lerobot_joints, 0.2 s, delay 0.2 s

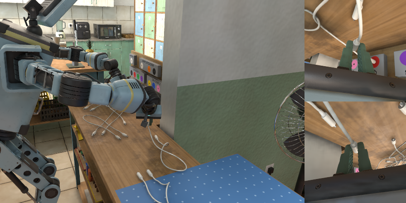R joints 111 72 -101 87 122 -56 -64, 532 -402 76, 24 52 -82, -91 42 0, 12. L joints 103 32 -90 92 77 -50 5, 592 50 76, 31 -48 -82, 84 55 0, 12. Torso joints 426. Base. Camera 72 -1336 568, 43 84 -35, 89 -45 3
{"right_j1.pos": 110.6, "right_j2.pos": 72.2, "right_j3.pos": -100.8, "right_j4.pos": 87.3, "right_j5.pos": 121.7, "right_j6.pos": -55.5, "right_j7.pos": -63.9, "right_grip.pos": 11, "left_j1.pos": 103.2, "left_j2.pos": 31.7, "left_j3.pos": -89.8, "left_j4.pos": 91.9, "left_j5.pos": 77.4, "left_j6.pos": -49.5, "left_j7.pos": 5.0, "left_grip.pos": 11, "t1.pos": 425.6, "forward.pos": 0.0, "left.pos": 0.0, "turn_left.pos": 0.0}

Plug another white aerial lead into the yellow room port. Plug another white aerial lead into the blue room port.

{"right_j1.pos": 115.6, "right_j2.pos": 71.4, "right_j3.pos": -104.3, "right_j4.pos": 100.1, "right_j5.pos": 103.9, "right_j6.pos": -43.9, "right_j7.pos": -27.5, "right_grip.pos": 0, "left_j1.pos": 106.1, "left_j2.pos": 33.4, "left_j3.pos": -90.7, "left_j4.pos": 91.9, "left_j5.pos": 69.8, "left_j6.pos": -51.3, "left_j7.pos": 22.2, "left_grip.pos": 0, "t1.pos": 424.3, "forward.pos": -0.1, "left.pos": 0.0, "turn_left.pos": 0.0}
